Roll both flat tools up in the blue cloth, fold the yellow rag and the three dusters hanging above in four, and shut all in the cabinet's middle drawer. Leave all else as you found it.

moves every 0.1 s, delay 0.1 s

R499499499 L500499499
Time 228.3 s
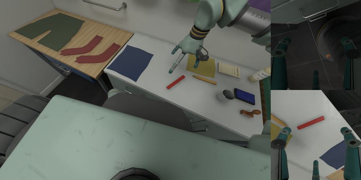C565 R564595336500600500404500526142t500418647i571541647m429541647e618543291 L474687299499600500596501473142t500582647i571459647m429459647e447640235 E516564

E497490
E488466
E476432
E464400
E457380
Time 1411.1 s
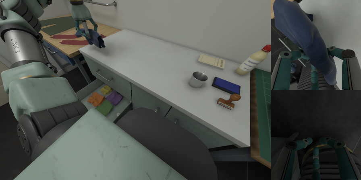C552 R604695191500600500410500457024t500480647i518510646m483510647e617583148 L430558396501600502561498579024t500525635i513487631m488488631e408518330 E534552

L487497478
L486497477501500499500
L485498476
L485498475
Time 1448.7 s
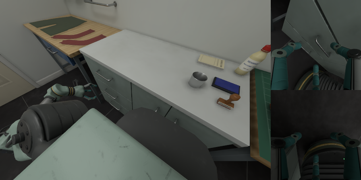C552 R604695192500600500410500457090t500447647i546526647m454527647e617583148 L412651362555566551549425545090t500553646i546474647m454474647e383601263 E534552

L481489480498500502500e492487484
L481489480498500503500e492486484
L481489480498501503500e493486484
L481489480498501503500
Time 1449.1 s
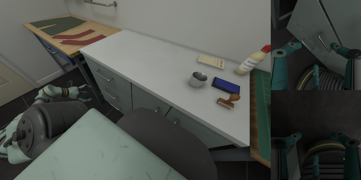C552 R604696192500600500410500457090t500447647i546526647m454527647e617583148 L405647355553569549551428546090t500553646i546474647m454474647e381596256 E534552

L481489480498500502500
L481489480498500502500
L481488481498500502500e492480486
L482489482498500502500e490475488
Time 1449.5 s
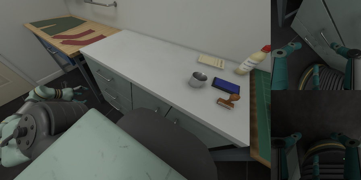C552 R604696192500600500410500457090t500447647i546526647m454527647e617583148 L399644349551572547553430548090t500553646i546474647m454474647e378591251 E534552

L484489484498500502500
L487491486
L490493490499500501500
L493495492499500501500
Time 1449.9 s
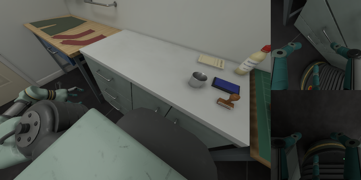C552 R604696192500600500410500457090t500447647i546526647m454527647e617583148 L394641343550574546555432549090t500553646i546474647m454474647e376584248 E534552

hold
L498498498
hold
hold
